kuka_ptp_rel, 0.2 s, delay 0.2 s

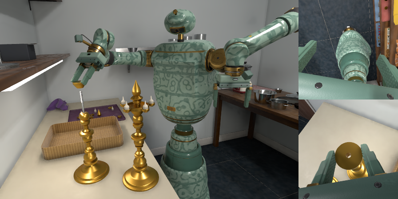R joints 99 17 -72 77 82 -94 -104, 670 -54 403, 70 13 -71, 17 -98 0, 46. L joints 25 124 -21 144 134 -78 94, 257 365 284, -1 -1 -100, 57 -82 0, 110. Torso joints 356. Base. Camera 1003 593 523, -71 -64 -28, -66 75 -3

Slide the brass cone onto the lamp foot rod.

R: PTP_REL {A1 -0.84, A2 0.37, A3 -0.36, A4 1.00, A5 -0.86, A6 0.47, A7 0.58}
R: GRIP(36.0)
L: PTP_REL {A1 -0.04, A2 0.00, A3 0.05, A4 0.00, A5 0.01, A6 0.00, A7 0.03}
